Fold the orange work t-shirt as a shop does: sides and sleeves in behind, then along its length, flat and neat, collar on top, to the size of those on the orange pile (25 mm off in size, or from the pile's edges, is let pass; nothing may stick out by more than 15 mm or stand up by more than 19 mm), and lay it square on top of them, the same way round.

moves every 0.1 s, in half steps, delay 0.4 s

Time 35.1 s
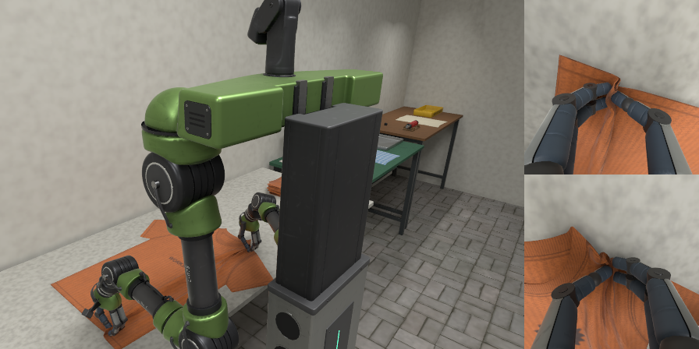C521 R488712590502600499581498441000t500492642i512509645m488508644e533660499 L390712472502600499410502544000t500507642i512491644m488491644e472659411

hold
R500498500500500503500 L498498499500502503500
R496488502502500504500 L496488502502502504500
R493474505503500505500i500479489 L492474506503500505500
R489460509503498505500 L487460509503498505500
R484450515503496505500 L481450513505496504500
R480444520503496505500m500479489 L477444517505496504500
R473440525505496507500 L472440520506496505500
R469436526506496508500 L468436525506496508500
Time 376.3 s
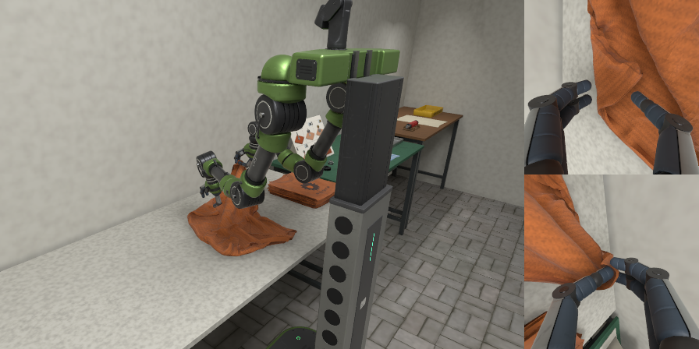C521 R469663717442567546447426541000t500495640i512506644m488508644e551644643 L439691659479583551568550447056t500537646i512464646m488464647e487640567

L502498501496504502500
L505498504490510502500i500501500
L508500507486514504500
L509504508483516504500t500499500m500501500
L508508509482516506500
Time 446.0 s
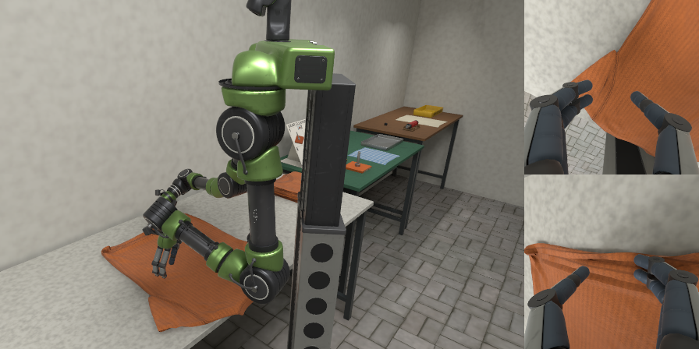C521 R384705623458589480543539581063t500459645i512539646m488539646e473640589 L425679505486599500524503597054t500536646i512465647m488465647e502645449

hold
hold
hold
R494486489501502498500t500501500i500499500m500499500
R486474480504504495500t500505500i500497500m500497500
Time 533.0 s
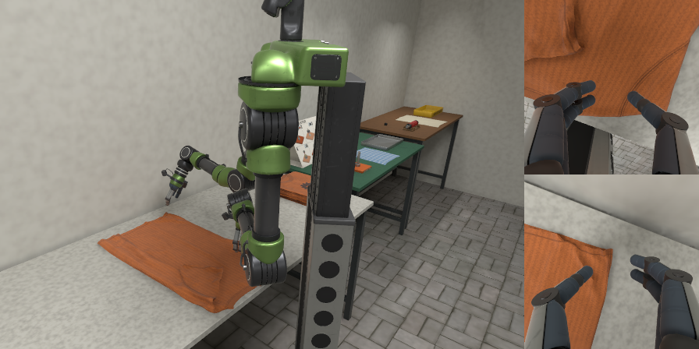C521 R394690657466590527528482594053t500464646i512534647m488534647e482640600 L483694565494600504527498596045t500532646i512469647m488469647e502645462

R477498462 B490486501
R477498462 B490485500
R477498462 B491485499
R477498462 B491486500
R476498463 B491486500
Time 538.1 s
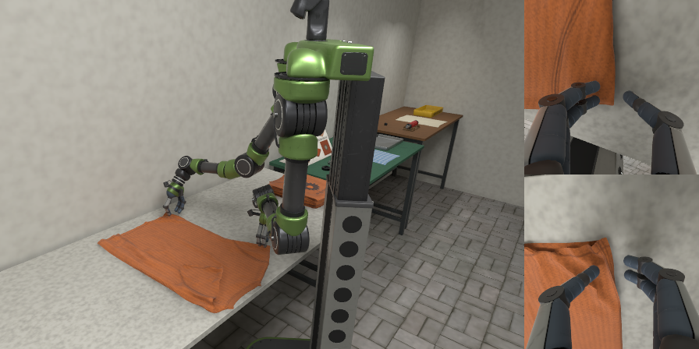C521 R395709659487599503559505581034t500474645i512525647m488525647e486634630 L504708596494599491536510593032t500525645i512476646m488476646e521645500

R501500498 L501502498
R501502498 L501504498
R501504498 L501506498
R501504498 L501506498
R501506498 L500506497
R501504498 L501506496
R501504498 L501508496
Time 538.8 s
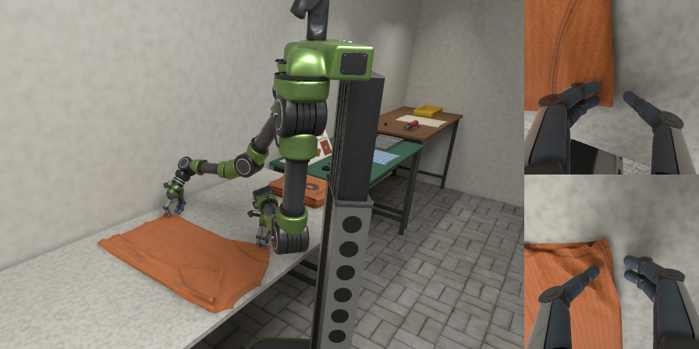C521 R395709659487599503559505581034t500474645i512525647m488525647e486634630 L504709596494599492536510593032t500525645i512476646m488476646e521645501

R501506498t500501500i500498500m500498500 L503508497t500498500i500501500m500501500
Rt500508498i500494498m500494498 L501508498t500492498i500506499m500506499
R501504498t500514495i500488496m500488497 L501508498t500497499i500502500m500501500
Rt500517494i500486496m500486496 Lt500491497i500507498m500507498
Rm500489498 Lt500488496i500510497m500510497
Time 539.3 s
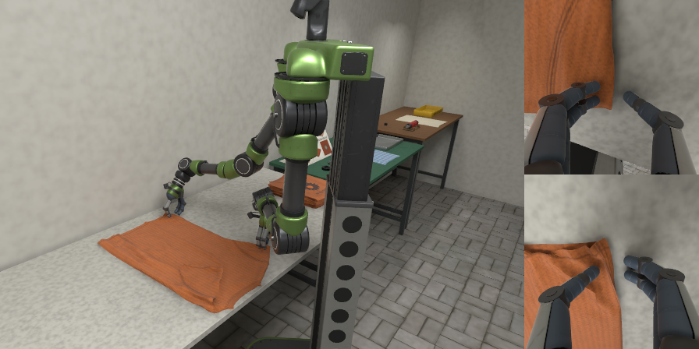C521 R395711659487599503559505581034t500474645i512525647m488525646e485633630 L504710596494599492536510593032t500525645i512476646m488476646e521645500

Rt500491504i500506503m500506503 Lt500485495i500512497m500512497
R501498498t500487506 Lt500492497i500508498
R501502498 L503502497t500501502i500501501m500501501
Rm500509503 Lt500505504i500498502m500498502
Rm500509503 L501504498t500505503i500497502m500497502
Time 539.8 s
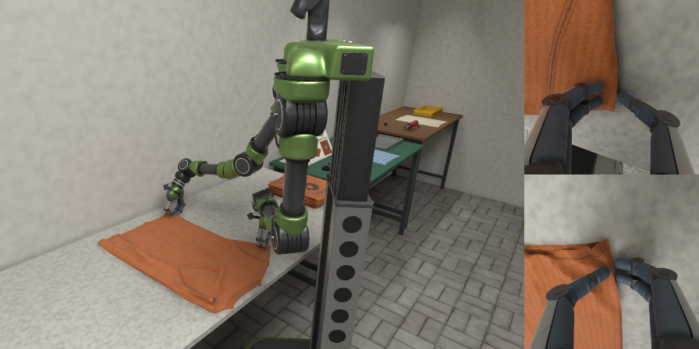C521 R395712659488599503559505581004t500491640i512512643m488512643e485633631 L504712596494599492536510593015t500515642i512482645m488483644e521645501

Rm500510503 Lt500504502m500497502
Rt500498500m500511503 L500506497
Rt500498501m500512504 Lt500503502i500497502m500497502
Rt500498501m500513504 L501506496
Rt500502500i500499500m500504502 L501504496t500503501m500496502
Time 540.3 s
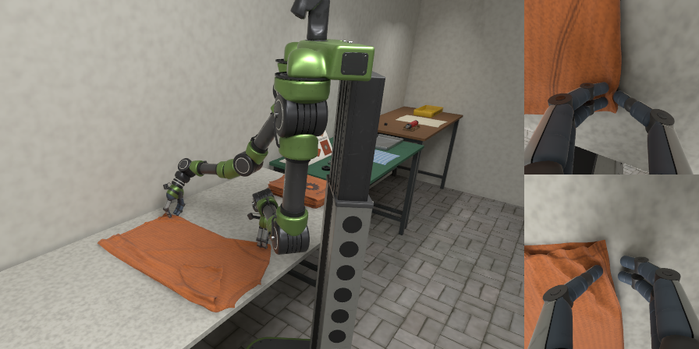C521 R395711659487599503559505581022t500479645i512520646m488516645e485633631 L504712596493599492536510593007t500512643i512487644m488488644e521645501

Rt500507498i500495499m500499501 Lt500505501i500496501m500495502
R504504498t500512496i500491498m500495499 Lt500506501i500495501m500494502
R504504498t500500501i500500501m500503502 Lt500506502
Rt500496502i500503501m500505503 Lt500506502i500495502m500494502
Rt500494502m500507503 L501504496t500507502m500494502
Rt500498500i500500501m500504502 Lt500501501i500499501m500499501
Ri500499500m500504502 Lt500497499i500503499m500503500
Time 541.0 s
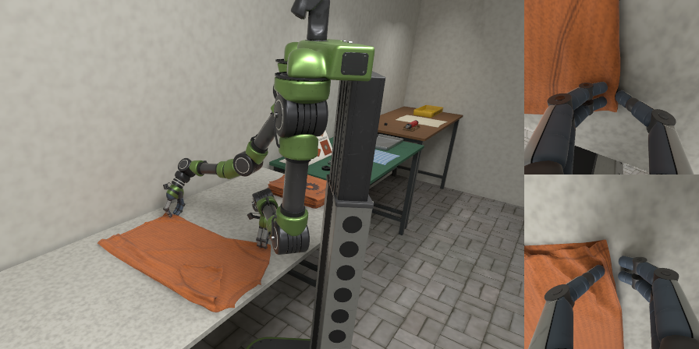C521 R395711659488599503559505581015t500484644i512517646m488516645e485633631 L504711596493599492536510593012t500515644i512485645m488486645e521645501

Rt500502499i500498499m500502501 Lt500490497i500508498m500508498
Rt500510497i500493497m500496499 L503504497t500483493i500513495m500513495
Rt500517493i500487495m500490497 Li500512496m500512496
Rt500522489i500483493m500484494 Lt500493497i500507498m500507498
Rt500514494i500489496m500489497 L501504498t500498500i500503500m500503500
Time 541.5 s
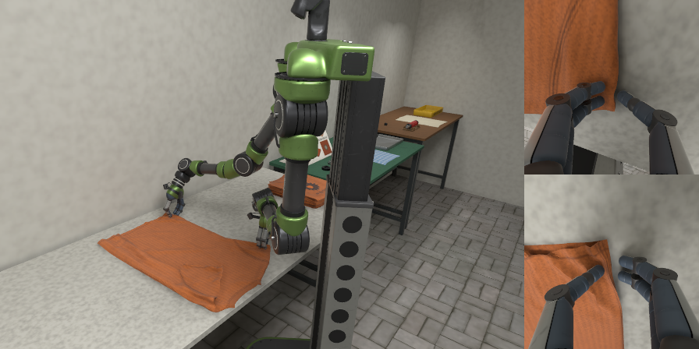C521 R395711659487599503559505581019t500481645i512518647m488516645e485633631 L504711596494599492536510593016t500516645i512483646m488483646e521645501

R501500498t500503500i500497500m500496500 Lt500501501i500501500m500501500
R501502498t500497503i500501502m500501502 Lt500502502i500499501m500500501
Rt500496503i500502502m500502502 Lt500503501i500498501m500499501
Rt500496503 Lt500503502m500498502
Rt500496502i500502501m500503502 Li500498501
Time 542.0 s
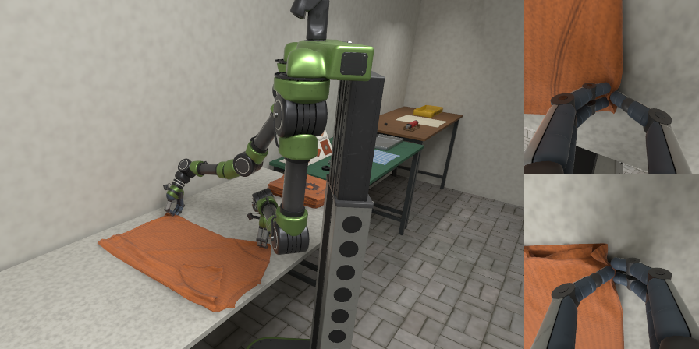C521 R395712659488599503559505581000t500495640i512508643m488508643e485633631 L504712596494599492536510593000t500507642i512490644m488490644e521645501

Lt500499500i500500501m500500501
Rt500495502i500502501m500505503 Lt500497499i500501500m500501500
Rt500497502 Lt500493497i500505499m500505499
Rt500501500i500497499m500501501 Lt500489495i500508497m500508497
Rt500506498i500493498m500498500 Lm500508498
Rt500507497m500497499 Lt500492497i500506498m500507498
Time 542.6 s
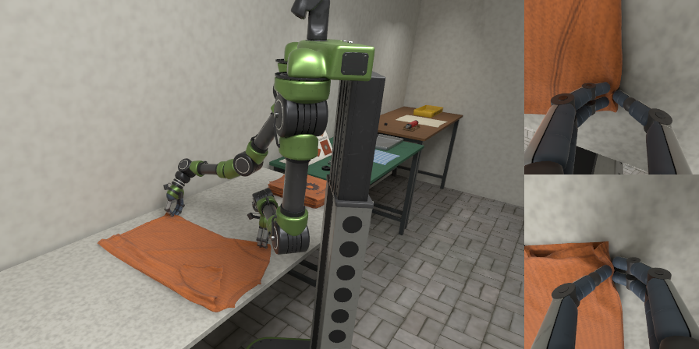C521 R395712659487599503559505581001t500491643i512511646m488508644e485633631 L504711596493599492536510593003t500510644i512490645m488490645e521645501

R501502498t500511495i500491496m500493498 Lt500487493i500511496m500512496
R501502498t500512494i500491496m500492497 Lt500484491i500514494m500514494
Rt500519489i500484492m500485494 L503504497t500477485i500519490m500520490
R501504498t500523485i500480490m500481491 Lt500476484i500521490m500521490
Rt500524484i500480489 Lt500476484i500520490
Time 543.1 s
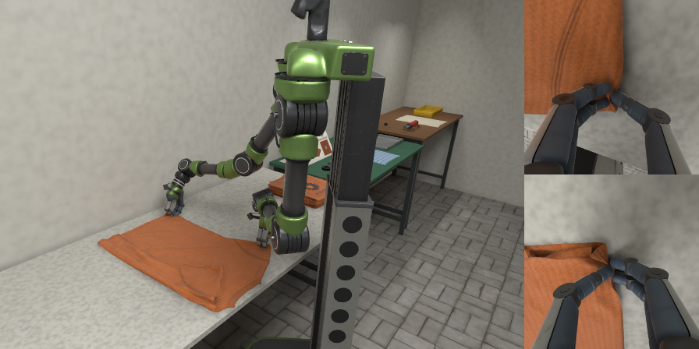C521 R395712659488599503559505581000t500494642i512506644m488507643e484633631 L504711596493599492536510593000t500507643i512491645m488491644e521645501

Rm500481491 Lm500520490
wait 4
L501506498
hold
hold
L503504497
hold
hold
R503498497502500501500 L501496496
R501492496 L501488496
R501486496 L500480494
R500480494502500501500 L498474493501502498500
R498478493 L497470492503502500500
R497476492502500501500t500519489i500484492m500485493 L495470488
R495476490503500503500t500514493i500489495m500490496 L492470485503502500500
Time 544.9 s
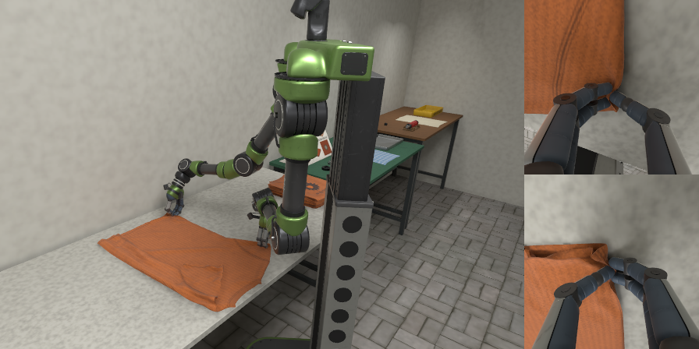C521 R395712659487599504559505581000t500496641i512505644m488505643e485633630 L504711596494599492536510593000t500506642i512493644m488493644e521646500

R495478488t500508496i500493497m500494498 L489470482503502500500
R493478486504500501500t500508496 L489470480504502501500
R493478486504500501500i500493497 L487470478504502501500
R492478485504500501500 L484472476504502501500
R492480482504500501500 L483472474504504501500
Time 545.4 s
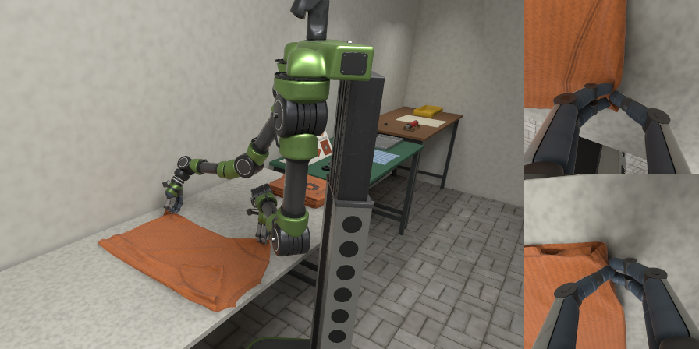C521 R394707658486599505559504581000t500495642i512505644m488505644e487635629 L503704594494600493537509592000t500506642i512493644m488493644e522646497

R489480480504500501500 L482474472506504502500
R489482480504500501500 L481476470506504502500
R489482480506500502500 L481478467506504502500
R489484480 L479478469506504502500
R489486480506500502500 L478480468506504502500
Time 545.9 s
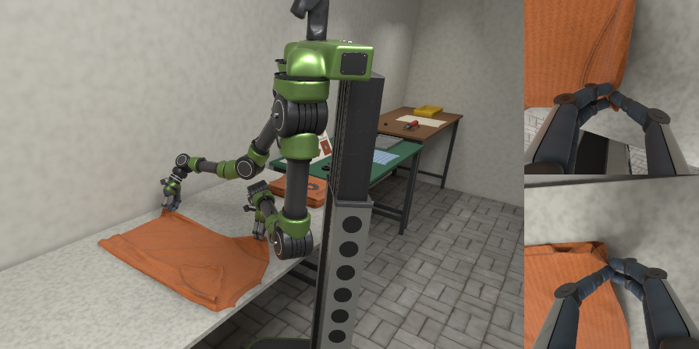C521 R392703655486599507559503581000t500495642i512505645m488506644e487635627 L500699590493600496539506592000t500506642i512493644m488493644e523645494

R487486481506500502500 L478482468504504501500
R487486478506500502500 L479484469504504501500
R487488478506500502500 L481486467506504502500
R487488478 L479488469506504502500
R489490480506498502500 L479488469506504502500
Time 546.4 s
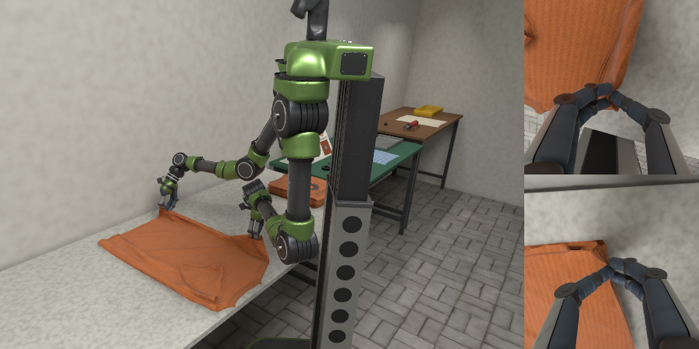C521 R389700651485598511559500581000t500495642i512505644m488506644e487636625 L495694584492600501541503591000t500506642i512493644m488493644e526645488

R489490480 L481490470504504501500
R489492482506500502500 L482492472504504501500
R490494484 L484492473504504501500
R490494484504500501500 L484494476506502502500
R492494485504500501500 L486494477506502502500
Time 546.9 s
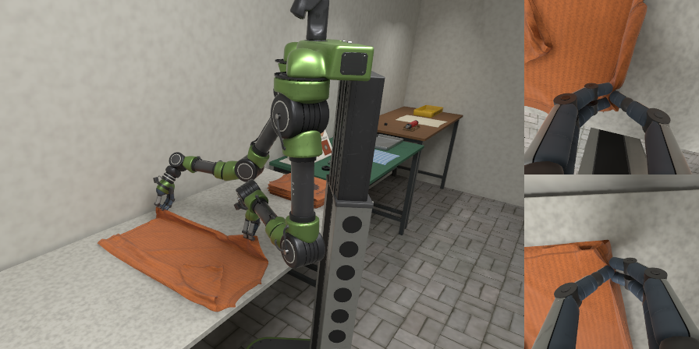C521 R386698647483597515558498581000t500495642i512505644m488506644e487636623 L490691577491599505544499590000t500506642i512493644m488493644e530644484

R493494486 L487496478504502501500
R496496489 L492498485
R500498494502500501500 L497498492
hold
hold
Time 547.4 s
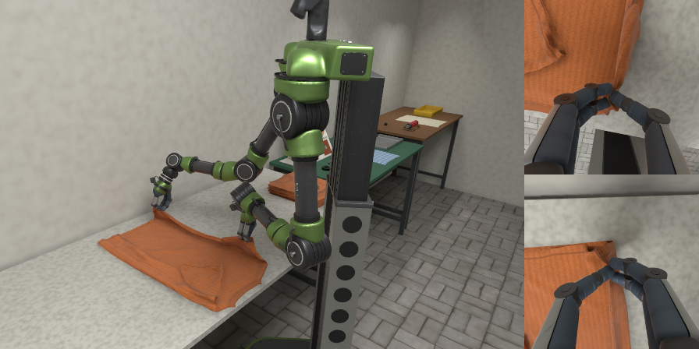C521 R384697644482597518558496581000t500495642i512505644m488506644e486636621 L486690572490599509546496589000t500506642i512493644m488493644e533643481

hold
R501498498
hold
hold
hold
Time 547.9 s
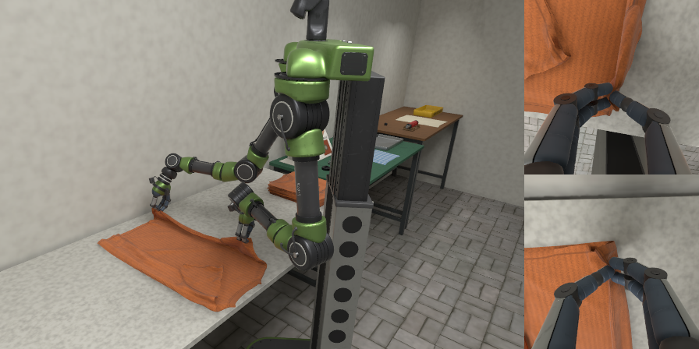C521 R383697643482596519558495581000t500495642i512505644m488506644e486636620 L485690570490599510547495588000t500506642i512493644m488493644e534643481

R498496496 L497498492502502501500
R494494492503500500500 L492496485504502501500
R491492489 L490494478504502501500
R489492485504500501500 L487492475506504502500
R489492485504500501500 L487494473506504502500
R487494484504500501500 L485494471506504502500
R487496484504500501500 L484498470506504502500
R487498481504500501500 L481498470506504502500
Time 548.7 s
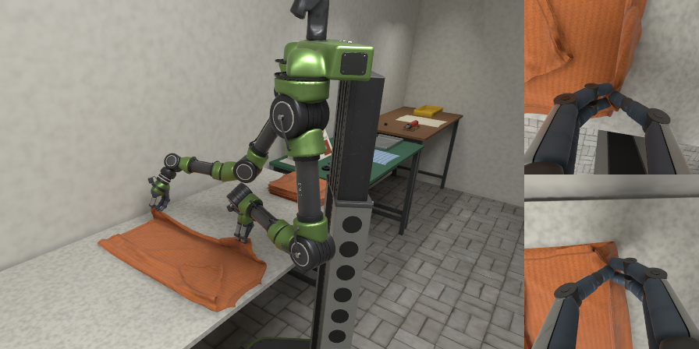C521 R382696642482596520558494581000t500495642i512505644m488506644e485636620 L484689569490599512548494588000t500506642i512493644m488493644e536643481

R489498480506500502500 L479500469506504502500i500519490
R487498478506500502500 L479502466506504502500
R486500480506500502500 L478504465506504502500
R486500480506500502500 L478504465506506502500
R486502477506500502500 L476506466506506502500
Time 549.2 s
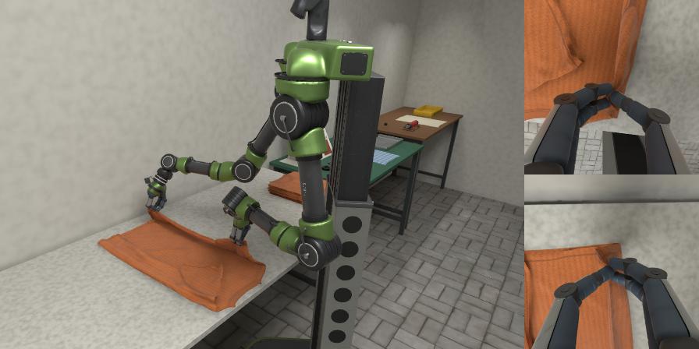C521 R379695639481596523558492581000t500495642i512505644m488506644e483635619 L480688563489598517551491586000t500506642i512493644m488493644e540642480

R486502477506500502500 L478508465506506502500
R486504477506500502500 L478510465505504504500
R486506477506500502500 L478512465505504504500
R486508480506500502500 L476512466505504504500
R487508478506500502500 L478514468506504502500
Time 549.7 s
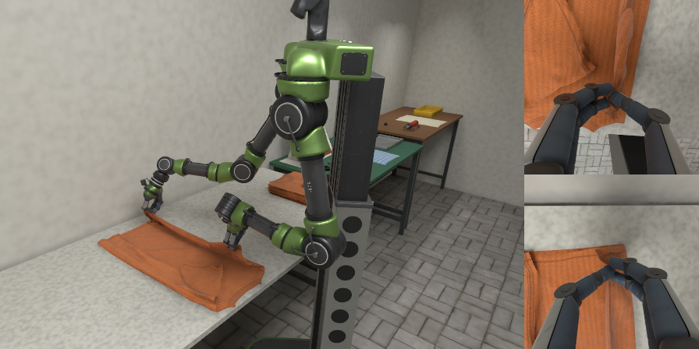C521 R376696635480594527559490580000t500495642i512505644m488506644e482634617 L475689556488597522554488583000t500506642i512493644m488493644e545642483

R487510481506500502500 L479518469506506502500
R489512482 L479520469506506502500
R489514482504500501500 L481522470
R489512482504500501500 L484522473504504501500
R490514484 L484526476503504503500
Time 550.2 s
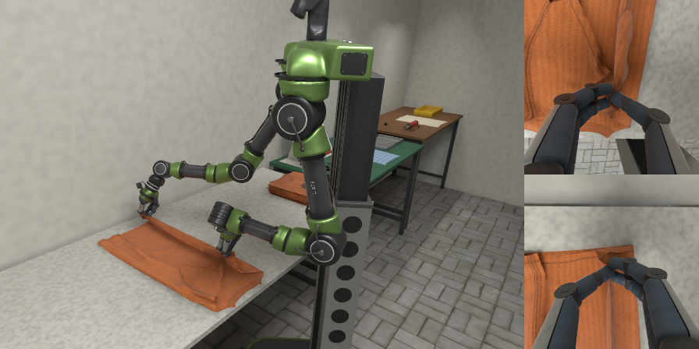C521 R372697630479593531559487580000t500495642i512505644m488506644e480633615 L470692549487596526557486581000t500506642i512493644m488493644e547642487

R493516486503500503500 L487526478503504503500
R495518488503500503500 L487528481503502503500
R495518490 L490528484
R497516492 L495528488502502501500
R497516495502500501500 L497528492
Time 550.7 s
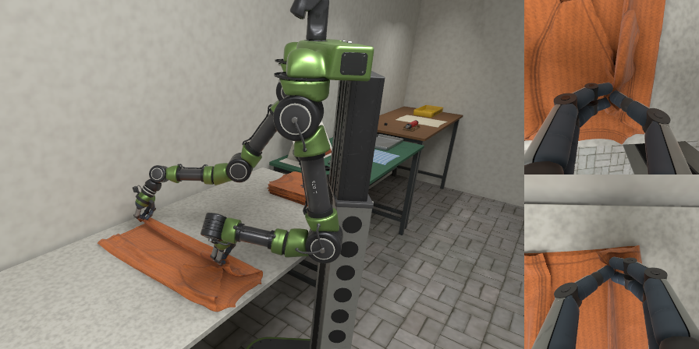C521 R369700627478592534559485579000t500495642i512505644m488506644e477632613 L465696543487594530560483578000t500506642i512493644m488493644e546642491

R498516496 L498526493
R500514497 L498524496
R501510498 L500516497
hold
L503502500502500501500
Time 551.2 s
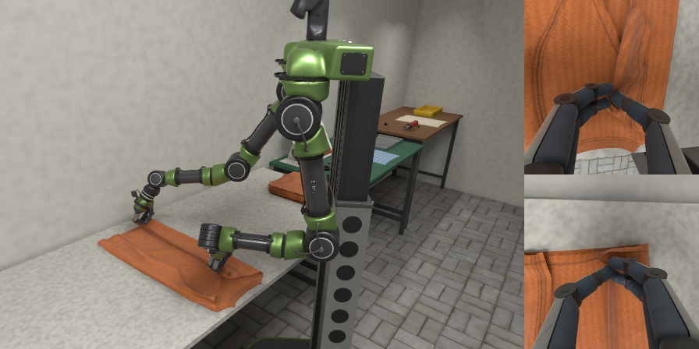C521 R368705625477591535559484579000t500495642i512506644m488506644e475631612 L463703540486594532561483577000t500506642i512493644m488493644e544643493

hold
hold
hold
hold
hold
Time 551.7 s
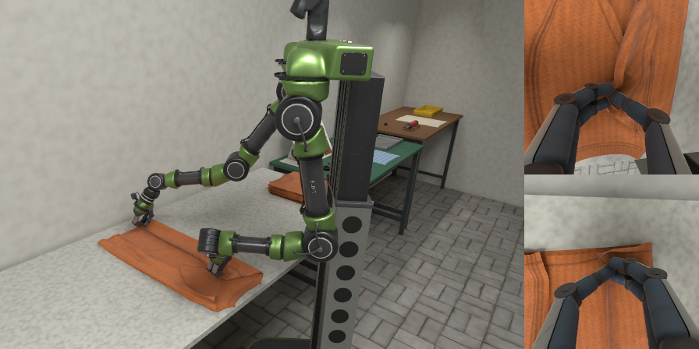C521 R368707624477591536559484579000t500495642i512506644m488506644e475631612 L463706540486594532562483577000t500506642i512493644m488493644e544643494

R502498501
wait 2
R501498498 L500498497
R498498496 L498498496
R497498492 L497500495
R495500490501500498500 L495500493500500497500
R495502490 L497502492
R495502490 L497502492
R497502492 L498502493
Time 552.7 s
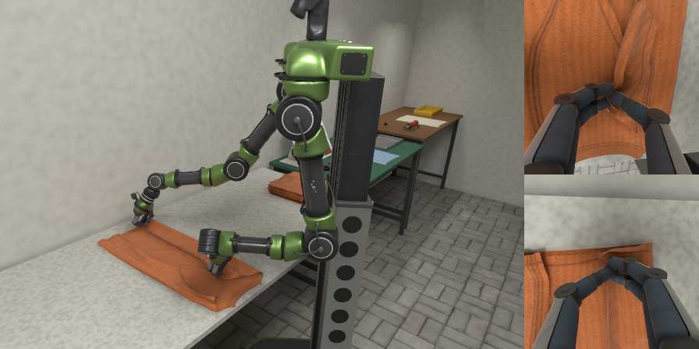C521 R368707624477591535559484579000t500495642i512506644m488506644e474630612 L462706539486593533562483577000t500506642i512493644m488493644e544643494

R498504493 L497504495
R500506494 L497504495
R500506494 L497506495
R500506494 L497506497
R500506497 L498506499
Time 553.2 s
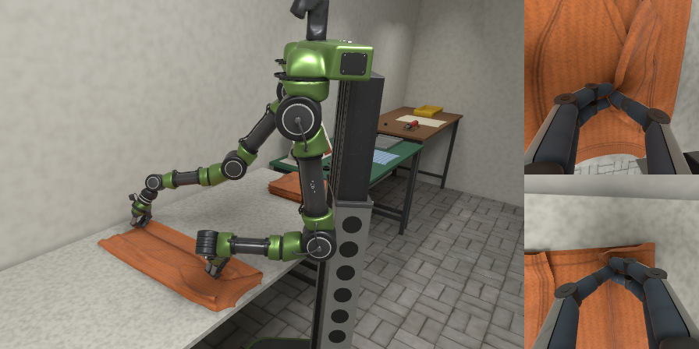C521 R366707623478591536559483579000t500495642i512506645m488506644e472629611 L461706538487594533561482577000t500506642i512493644m488493644e543643495

hold
L501502498
hold
hold
Rt500507497i500494498m500495498 Lt500479487i500517492m500517492
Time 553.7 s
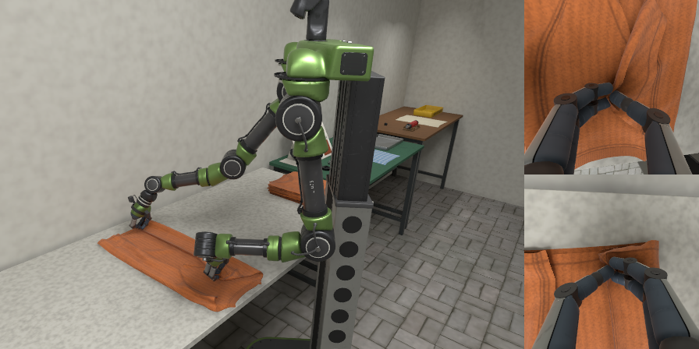C521 R366709622478591536559483579000t500495642i512506645m488506644e471628611 L460707537487594533561482577000t500506642i512493644m488493644e541643495

Rt500501500i500499500m500499500 Lt500489495i500508497m500508497
Rt500494503i500505502m500505502 Lt500503502i500498502m500498502
R501498498t500491503i500507502m500507502 Lt500508504i500494503m500494503
Rt500491503i500507501m500507502 Lt500509503i500493502m500494502
Rt500495501m500504501 Lt500508502m500495501
Rt500495500i500505500m500505500 Lt500506500i500495500m500495500
Rt500497500i500503500 Lt500503500
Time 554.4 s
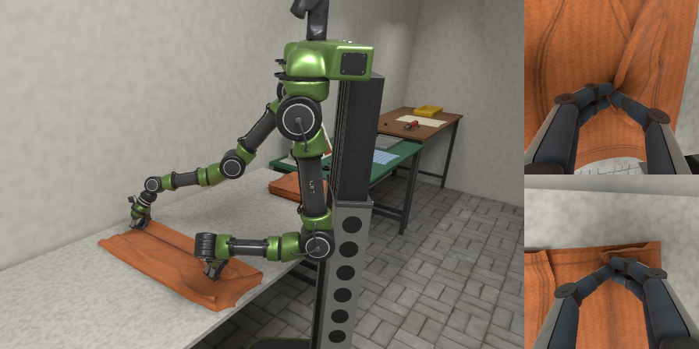C521 R366709622478591536559483579000t500494643i512507645m488507645e471628611 L460708537487594532561482577000t500507643i512493644m488492645e541643495

Rm500503500 Lt500501500m500498500
hold
Rt500497500i500504500m500503500 Lt500503500i500497500m500497500
R501498498
Rt500494500i500506500m500506500 L500498497t500505500i500495500m500494500
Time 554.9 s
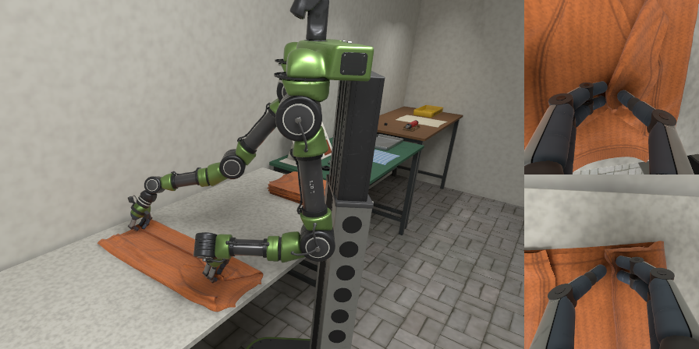C521 R366709621478591536559483579014t500483645i512515646m488515646e471628611 L460708537487594532561482577016t500517645i512485646m488485647e541643495

R500498497t500496500i500504500 L498498496i500496500
R495496490t500496500i500504500m500504500 L495494493t500503500i500496500m500496500
R489494482i500502500 L491492487t500502500
R484494476 L490490484
R484496476 L490490484
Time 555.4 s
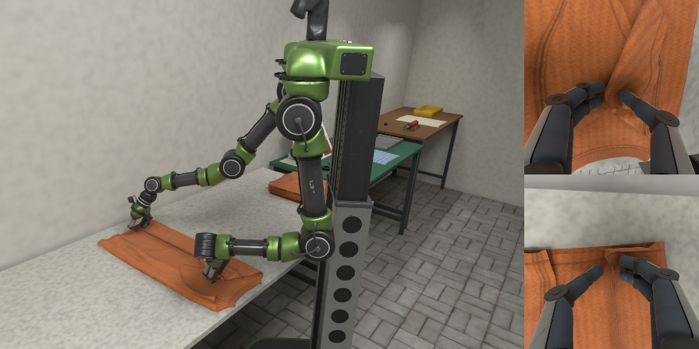C521 R366709621478591536559483579024t500479646i512520647m488520646e471628611 L460708537487594533561482577024t500521646i512480646m488480647e541643495

R487496478 L494488489
R492494485497502500500 L495482496
R495488490494502500500 L499476502
R498480493493500499500 L498470506
R501474493493500499500 L499466507
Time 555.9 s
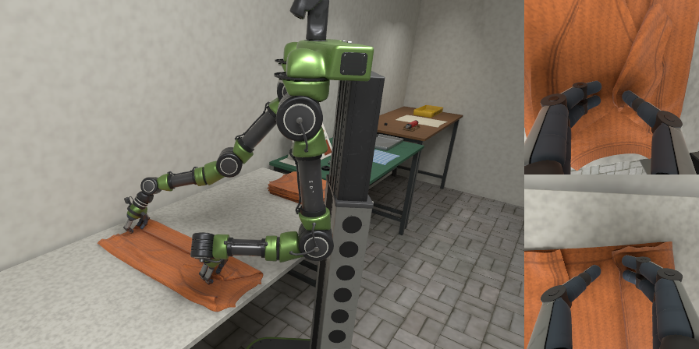C521 R363709618478591536559483579030t500476646i512523647m488523646e467626609 L458706534487594533561482577030t500524646i512477646m488477647e540644496

R504472493493500499500 L498466509
R504472493493500499500 L498470511499500502500
R504474495 L498476511496502502500
R505478497496500499500 L498482514493502502500
R505480497496500499500 L500486516490504502500
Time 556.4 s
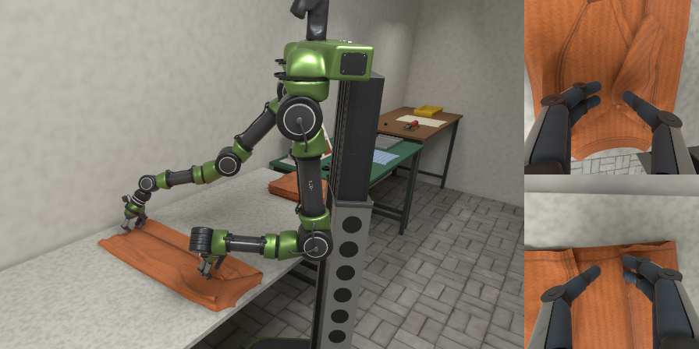C521 R361706615478592533559486579030t500476646i512523647m488523646e466625609 L457701535487594532561482577030t500524646i512477646m488477647e540644496

R507480498496500499500 L501488517489504501500
R507480498496500499500 L503490518489504501500
R507480498 L503490521489504501500
R507482498496500499500 L506490524489504501500
R508484497 L506492526489506501500
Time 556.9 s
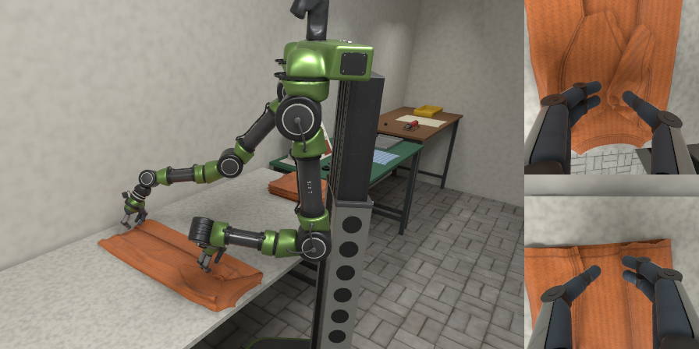C521 R362701614479593529559489580030t500476646i512523647m488523646e468626609 L457697537486595528563486577030t500524646i512477646m488477647e539644495

R510484498 L506492526490504502500
R510484498498500499500 L506494526490504502500
R508484499497500500500 L506494526490504502500
R510486501496500499500 L508496528490504502500
R510488501 L508496528490504502500
